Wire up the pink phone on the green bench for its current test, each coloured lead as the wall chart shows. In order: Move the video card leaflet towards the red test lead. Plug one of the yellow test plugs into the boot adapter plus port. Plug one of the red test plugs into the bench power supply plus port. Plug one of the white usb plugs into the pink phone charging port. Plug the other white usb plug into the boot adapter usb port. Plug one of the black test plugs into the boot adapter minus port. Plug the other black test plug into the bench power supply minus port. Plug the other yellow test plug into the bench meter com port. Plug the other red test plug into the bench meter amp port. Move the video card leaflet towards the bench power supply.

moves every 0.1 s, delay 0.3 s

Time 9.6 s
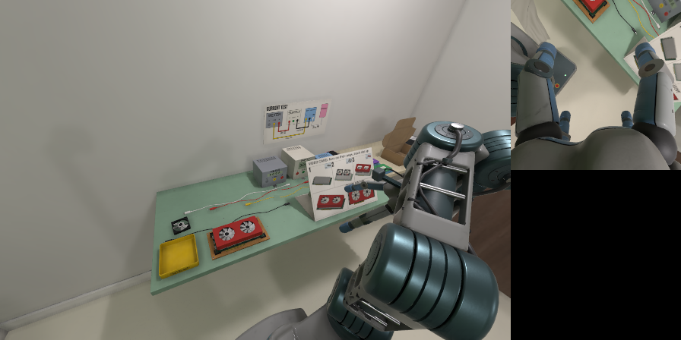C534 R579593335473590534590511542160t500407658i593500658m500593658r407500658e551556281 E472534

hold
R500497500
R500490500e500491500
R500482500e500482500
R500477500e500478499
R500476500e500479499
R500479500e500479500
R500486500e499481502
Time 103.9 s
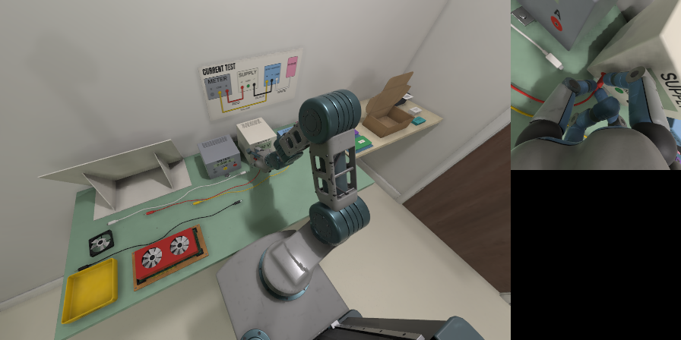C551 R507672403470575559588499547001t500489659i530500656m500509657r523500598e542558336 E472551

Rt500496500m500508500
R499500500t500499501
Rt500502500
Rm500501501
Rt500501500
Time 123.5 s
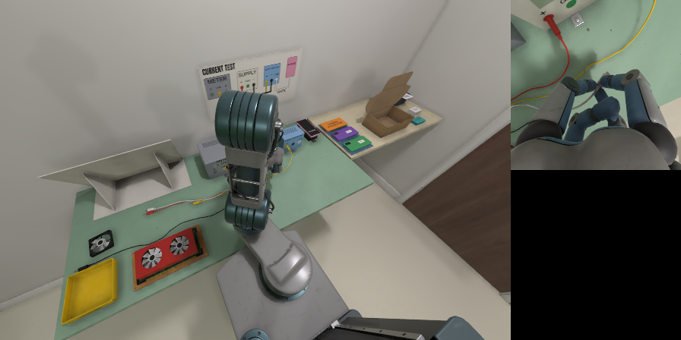C551 R523658382511598515573502432001t500488658i525500657m500509657r523500598e500548319 E472551

R543499515506482497500
R543500517506482497500
R543501519506482498500t500502499i498500499m500497499
R543501520506482498500t500504499i496500499m500496499
R543501520506483499500t500506498i495500498m500493498
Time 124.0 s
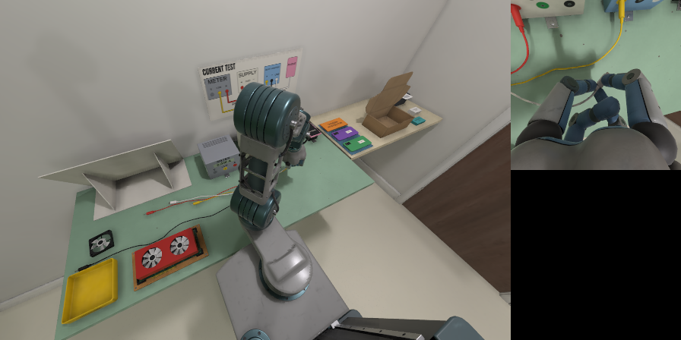C551 R546657390511595528592502460000t500489658i526500658m500507655r523500598e510549324 E472551

R543502521506483499500t500508497i498500499m500490496
R543502522506483500500t500510496m500488494
R542502523507483500500t500511494i502500500m500486491
R542503524507483500500
R541504526506483501500
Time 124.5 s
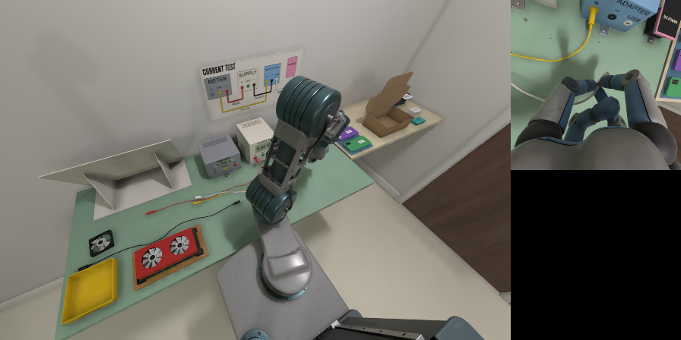C551 R569658401502592540600501492000t500489659i523500656m500508657r523500598e531551335 E472551

R539505530506483504500
R535507535506483506500
R530509539505484508500
R524510541503485510500
R517513538502487509500
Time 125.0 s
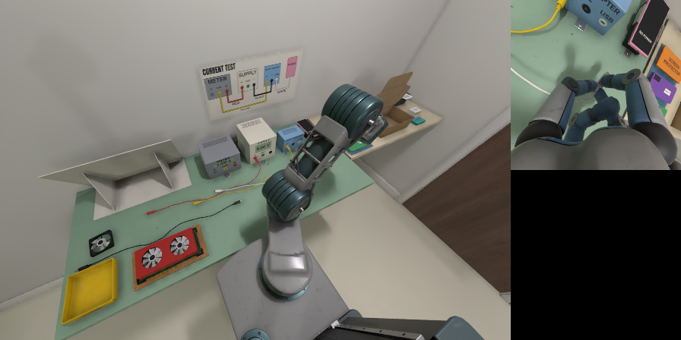C551 R590660415486587548597503524000t500490658i525500656m500508656r523500598e560561344 E472551

R509517533502491507500
R499518526502495504500
R493517519
R494510511
hold
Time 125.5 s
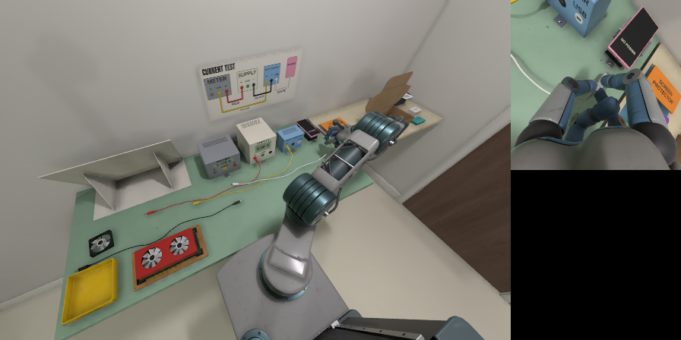C551 R601666434462581545587515548000t500490658i525500656m500508656r523500598e590588356 E472551

hold
hold
hold
hold
R496499504504502499500
